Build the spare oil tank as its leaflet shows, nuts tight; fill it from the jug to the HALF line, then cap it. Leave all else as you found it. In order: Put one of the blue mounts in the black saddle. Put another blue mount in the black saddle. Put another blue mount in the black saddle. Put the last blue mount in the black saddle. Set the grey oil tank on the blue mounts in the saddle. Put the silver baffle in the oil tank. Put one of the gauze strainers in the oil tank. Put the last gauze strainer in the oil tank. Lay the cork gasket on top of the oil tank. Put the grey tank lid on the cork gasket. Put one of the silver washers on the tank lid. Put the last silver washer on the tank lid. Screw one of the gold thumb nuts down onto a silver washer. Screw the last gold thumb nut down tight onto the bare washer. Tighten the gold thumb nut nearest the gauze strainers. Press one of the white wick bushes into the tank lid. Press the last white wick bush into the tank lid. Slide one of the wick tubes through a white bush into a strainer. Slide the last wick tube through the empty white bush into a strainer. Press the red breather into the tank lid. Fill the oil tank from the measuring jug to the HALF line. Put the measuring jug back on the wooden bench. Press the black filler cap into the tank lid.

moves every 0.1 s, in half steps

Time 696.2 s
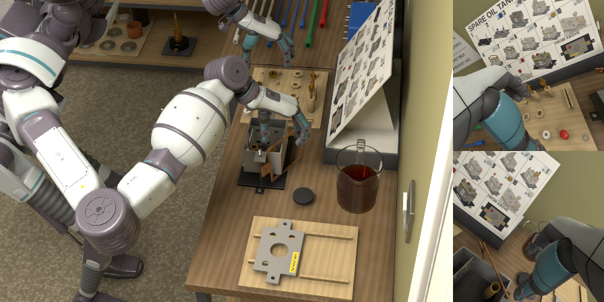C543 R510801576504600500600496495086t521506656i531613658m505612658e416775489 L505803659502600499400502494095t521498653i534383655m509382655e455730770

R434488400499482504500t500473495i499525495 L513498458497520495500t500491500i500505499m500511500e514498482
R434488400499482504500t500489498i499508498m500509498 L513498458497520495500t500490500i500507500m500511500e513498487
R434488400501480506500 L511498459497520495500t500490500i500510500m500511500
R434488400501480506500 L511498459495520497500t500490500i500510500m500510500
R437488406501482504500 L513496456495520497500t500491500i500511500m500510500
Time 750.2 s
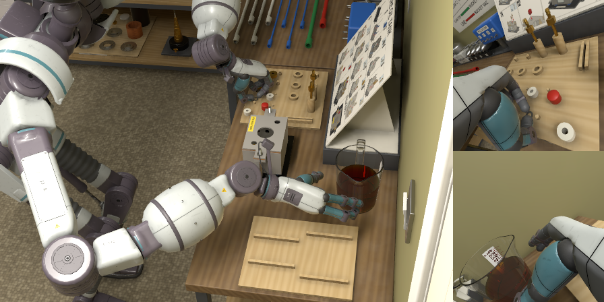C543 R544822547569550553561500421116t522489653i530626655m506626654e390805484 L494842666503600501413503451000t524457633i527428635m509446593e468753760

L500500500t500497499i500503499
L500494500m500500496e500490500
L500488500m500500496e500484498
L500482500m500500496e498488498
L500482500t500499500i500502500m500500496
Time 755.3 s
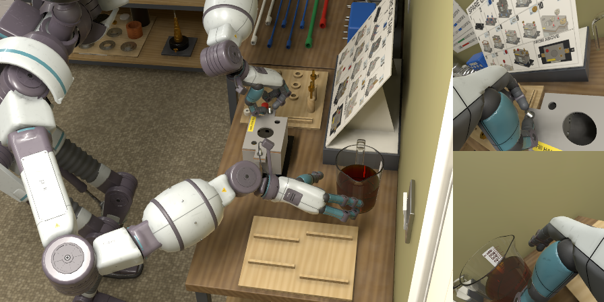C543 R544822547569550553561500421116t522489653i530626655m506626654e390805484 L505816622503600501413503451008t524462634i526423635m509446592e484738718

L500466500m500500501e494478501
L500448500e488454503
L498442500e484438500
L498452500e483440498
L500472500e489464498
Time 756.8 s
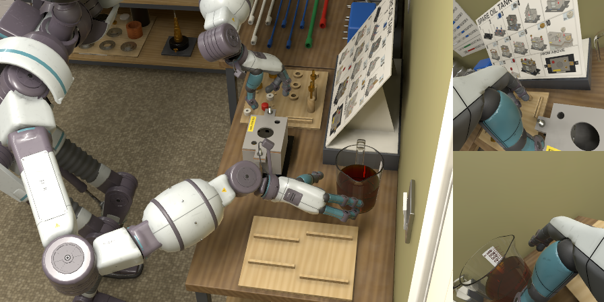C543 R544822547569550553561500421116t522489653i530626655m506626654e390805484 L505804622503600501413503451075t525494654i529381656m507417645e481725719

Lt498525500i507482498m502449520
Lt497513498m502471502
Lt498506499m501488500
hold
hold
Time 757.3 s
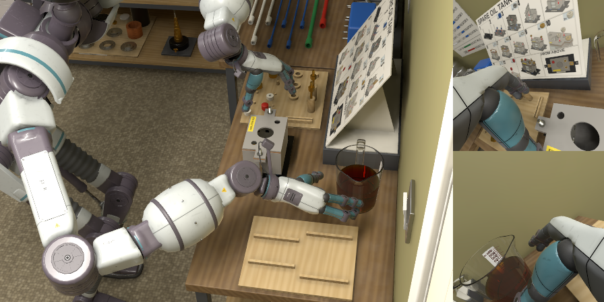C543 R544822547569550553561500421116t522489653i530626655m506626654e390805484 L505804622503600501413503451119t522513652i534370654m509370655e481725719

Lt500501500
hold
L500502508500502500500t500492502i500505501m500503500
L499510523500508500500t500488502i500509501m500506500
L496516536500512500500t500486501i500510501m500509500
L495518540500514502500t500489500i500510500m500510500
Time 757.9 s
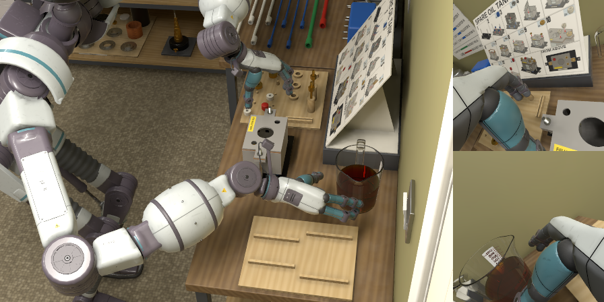C543 R544822547569550553561500421116t522489653i530626655m506626654e390805484 L504806627503600502410503457100t522500654i534381655m509378655e480726724

L495516540498514502500t500491500i500510500m500510500
L496516538498514500500t500491500i500510500m500511500e483508553
L496516538500514500500t500490500i500510500m500511500
L494516538500512500500t500490500i500510500m500511500
L495518540500512502500t500491500i500510500m500511500
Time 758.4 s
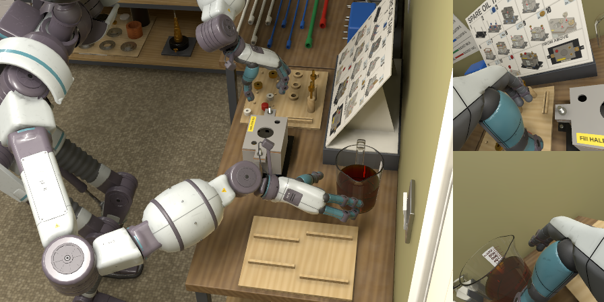C543 R544822547569550553561500421116t522489653i530626655m506626654e390805484 L503810636502600501406503467071t522487654i534396655m509394655e476729737

L497518540500514502500t500492500i500510500m500511500
L495518540500514500500t500492500i500510500m500510500
L494516538498514500500t500492500i500511500m500510500e475510551
L494518538498512500500t500491500i500507500m500511500
L496516538500512502500t500492499i500506499m500506499
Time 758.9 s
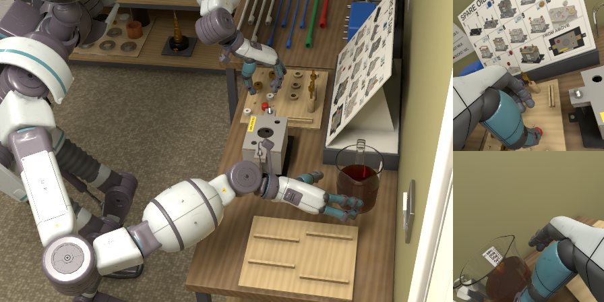C543 R544822547569550553561500421116t522489653i530626655m506626654e390805484 L501815647502600501402502480039t522472654i534413655m509413655e470733751

L495518540500514502500t500496499m500505499
L497516540500514500500t500500499m500501500
L495518540498514500500t500498500i500502500m500502500
L495518540500514500500t499499500i500501500m500501500e465514553
L495518540500514500500t499500500i500499500
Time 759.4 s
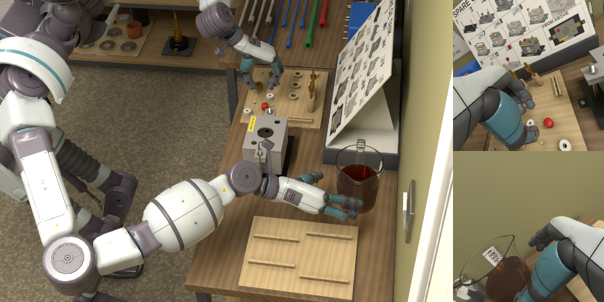C543 R544822547569550553561500421116t522489653i530626655m506626654e390805484 L500820657502600501400502492033t521469653i534416654m509416654e463738764

L494516538500512502500t500496500i500502500m500503500
L496516538498512502500t500501500i500499500m500499500
L495518540498514500500t500497500i500501500m500501500
L495518540500514500500t500501500i500499500m500499500
L495516540500514500500e455516547
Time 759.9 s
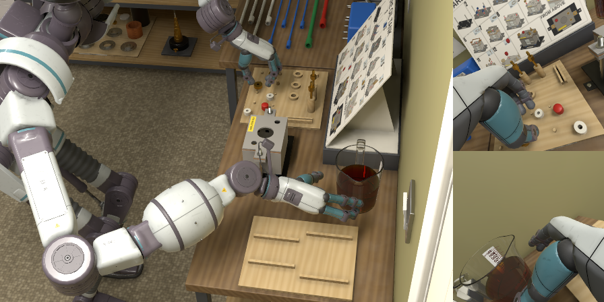C543 R544822547569550553561500421116t522489653i530626655m506626654e390805484 L499824667501600501400501504031t521467653i534416654m509416654e452743777

L496516538500514502500e456512543
L496518538498512502500
L495518540498512500500
L495518540500514500500
L495514534500512500500
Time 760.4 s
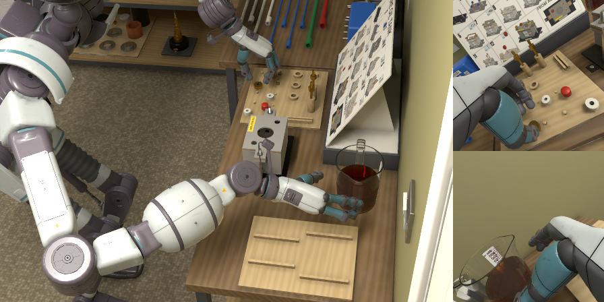C543 R544822547569550553561500421116t522489653i530626655m506626654e390805484 L497828676500600500401500515032t521468653i534416654m509416654e441748788

L497510523500508500500
L499506513
hold
hold
L500500500
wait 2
L498514498498502502500
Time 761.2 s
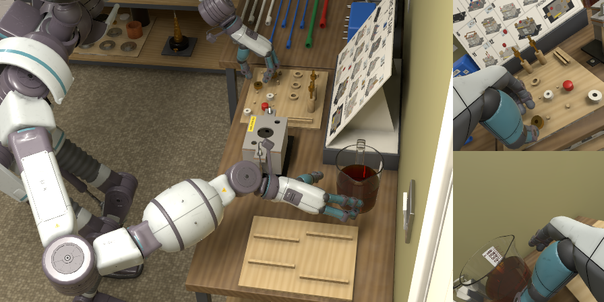C543 R544822547569550553561500421116t522489653i530626655m506626654e390805484 L497829679500600500402500519032t521468653i534416654m509416654e436750791

L497528497
L498536498e507506496
L500532500e508506492
L500522500e504504499
L500514500e503506497
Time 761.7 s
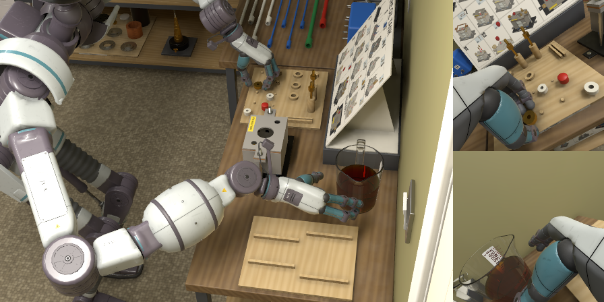C543 R544822547569550553561500421116t522489653i530626655m506626654e390805484 L497836678499600500402499519032t521468653i534416654m509416654e438752791

hold
hold
hold
Lt500499500m500501500
Lt500496500i500504500m500505500
hold
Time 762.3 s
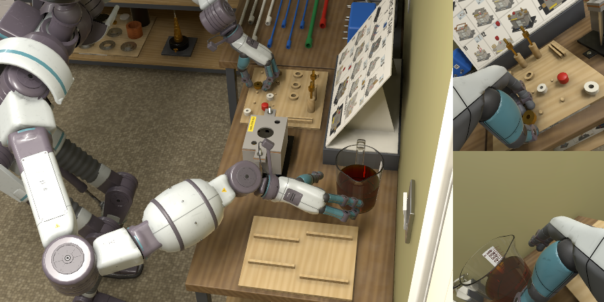C543 R544822547569550553561500421116t522489653i530626655m506626654e390805484 L497837678499600500402499519027t521466653i534418654m509419654e438752790

Lt500496500i500504500m500505500
Lt500497500i500504500m500505500
Lt500497500i500504500m500505500
Lt500502500i500504500m500499500
Lt500498499i499500500m500501499
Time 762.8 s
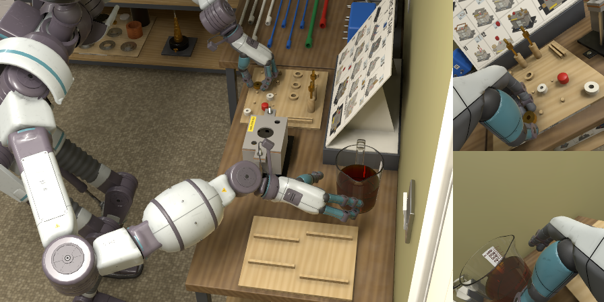C543 R544822547569550553561500421116t522489653i530626655m506626654e390805484 L497837678499600500402499519022t522465653i534422655m509423655e438752790

Lt501490498i499502499m500504498
Lt501487497i499503499m500506498
L500496500
L500474500i500505498m499506498
L500454500i500506498
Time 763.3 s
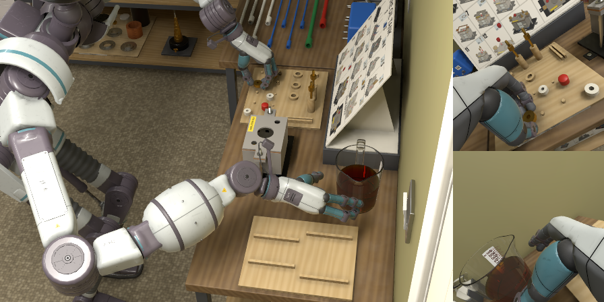C543 R544822547569550553561500421116t522489653i530626655m506626654e390805484 L497834678499600500402500519019t522462653i534422654m509424654e438752791

L500458500t500489497
L500478500m500506498
L500494500
Lt500488497i499506499
hold
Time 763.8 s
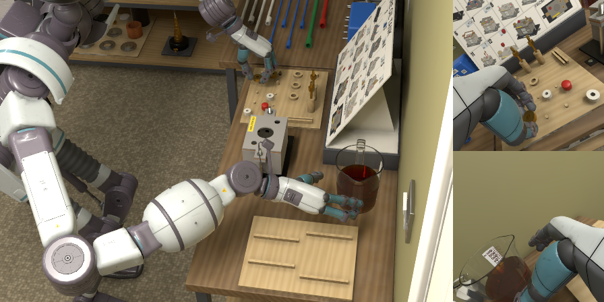C543 R544822547569550553561500421116t522489653i530626655m506626654e390805484 L497830679499600500402499519018t522462653i534422654m509424654e436750792

Lm500507497
L500490500t500487497i498507498
L500452498e493478504
L500410490500498500500t500486496e496462499
L500398463502490498500e530446469
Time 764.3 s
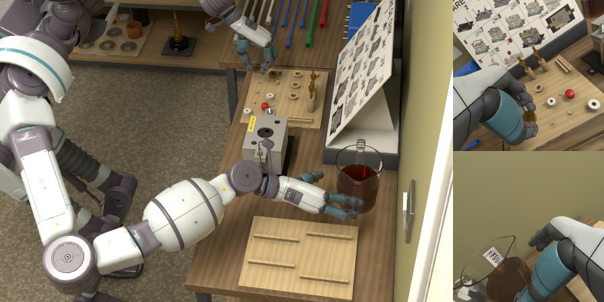C543 R544822547569550553561500421116t522489653i530626655m506626654e390804484 L497820678500600499402500519018t522462653i533422655m509424654e435747792

L497416435502480500500
L501444405502470500500
L503470388500464500500
L500488381500462500500
L500490381502460500500
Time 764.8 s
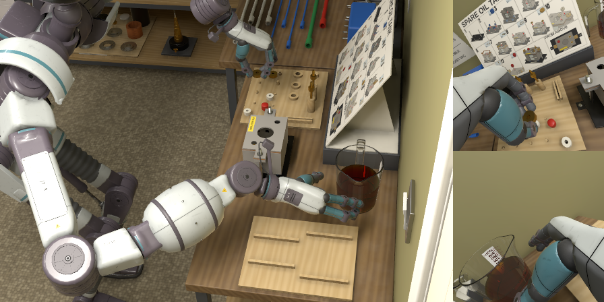C543 R544822547569550553561500421116t522489653i530626655m506626654e390805484 L497807653500600499401500490018t522461653i533422655m509424654e459733767

L499488379502460500500e599452332
L499488379502462498500e582458329
L499488379502462498500e568470329
L497492380502462498500e556484331
L500490381502462498500e540484335
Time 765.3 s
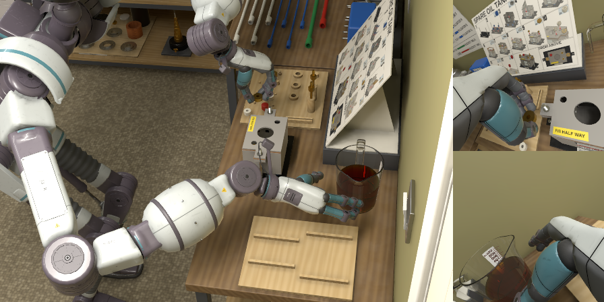C543 R544822547569550553561500421116t522489653i530626655m506626654e390805484 L497804622501600500410501456018t522461653i533422655m509424654e479724724

L500490381500462500500e520468335
L500488381500462500500e499446334
L498486382500462498500e490454338
L498486382502462498500e490484346
L498492385500462498500e488504357
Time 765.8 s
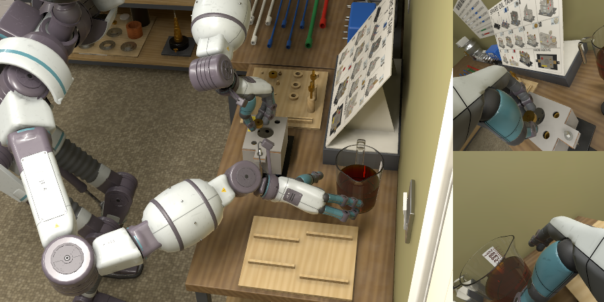C543 R544822547569550553561500421116t522489653i530626655m506626654e390805484 L497801592501600501431502428018t522461653i533422655m509424654e480716683

L502504401500468498500e477494374
L501516422500474498500e474492397
L500518455500486498500e486504438
L498514484e497508476
L500510502e502504500
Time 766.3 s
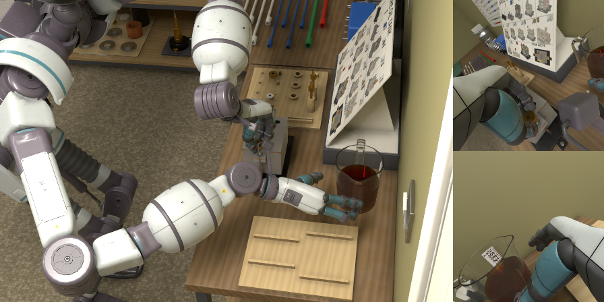C543 R544822547569550553561500421116t522489653i530626655m506626654e390805484 L497805578502600502443502418018t522461653i533422655m509424654e476717661

Le500498502
L500502502
hold
L500500500500498500500
hold
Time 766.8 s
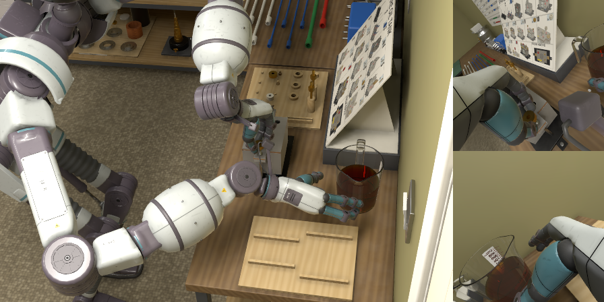C543 R544822547569550553561500421116t522489653i530626655m506626654e390805484 L497805578502600501443502418018t522461653i533422655m509424654e476717661

L500500500
hold
L500502500498502498500
L502504502495502497500
L501508504
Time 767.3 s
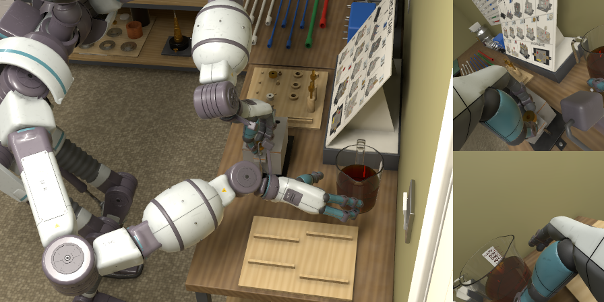C543 R544822547569550553561500421116t522489653i530626655m506626654e390805484 L497806578503600499442501418018t522461653i533422655m509424654e477717662

L500510502
L500516500
L502518498
L500516500
L500510500
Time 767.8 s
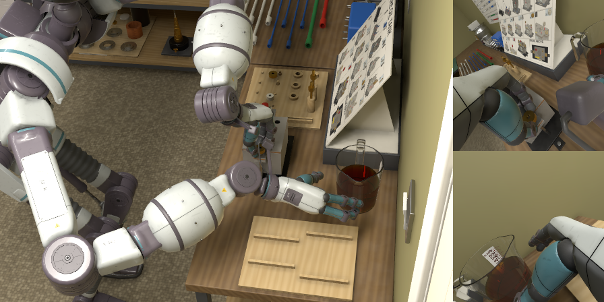C543 R544822547569550553561500421116t522489653i530626655m506626654e390805484 L498810578503600499443501418018t522461653i533422655m509424654e478719662

hold
L500502500
hold
hold
L500500500500544500500e501482531
L502500500500588500500
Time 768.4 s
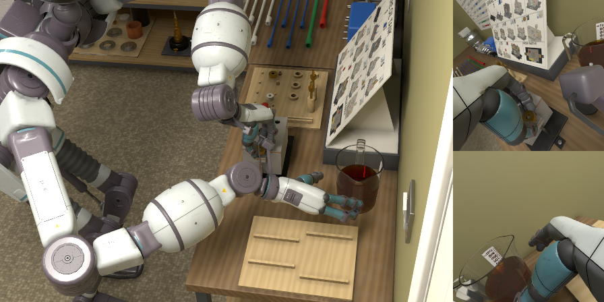C543 R544822547569550553561500421116t522489653i530626655m506626654e390805484 L497810579503600499428501431018t521461653i533422655m509424654e478718664

L500500502498610500500e509476594
L502500502498610500500
L502500502498610500500e511494621
L502500502498604500500t499490497i500506498m500505498
L500500502496568501500t500496499i500502499m500502499e507510583
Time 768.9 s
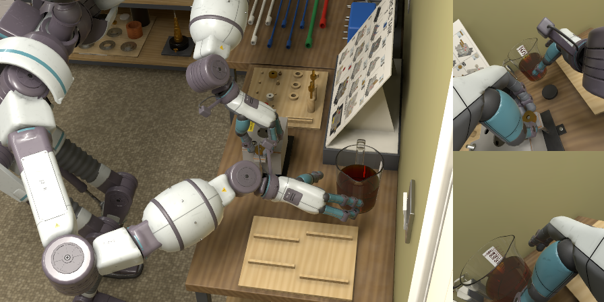C543 R544822547569550553561500421116t522489653i530626655m506626654e390805484 L497810579501600498402501517018t521462653i534423654m509424654e480715690

L502500502496528501500t501500500i500499500m500499500
Lt500501500i499499500
L500500498i499499500m500498500
Li500498500
Lt500502500i500497500m500497500
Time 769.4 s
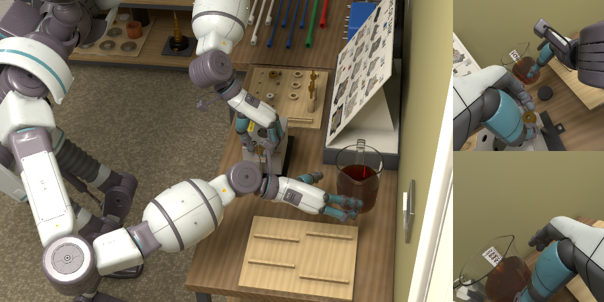C543 R544822547569550553561500421116t522489653i530626655m506626654e390805484 L497810579501600496403501523023t521464653i533420654m509422654e481716694

Lt500506500i500495500m500492500
Lt500507500m500493500
Lt500503500
Li501499500m500499500
hold
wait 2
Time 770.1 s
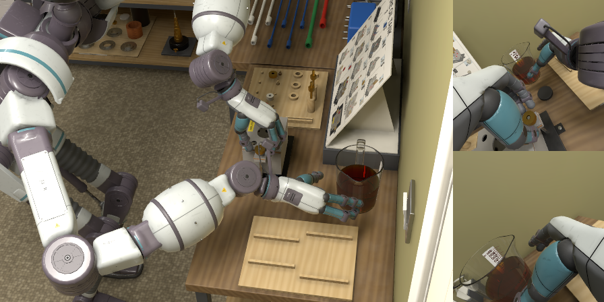C543 R544822547569550553561500421116t522489653i530626655m506626654e390805484 L497810579500600496403501522034t521469653i534415654m509415654e481716695

L511502495504500501500
L523502495507500503500
L525502502506500501500
L522500514
L522502517e497494515
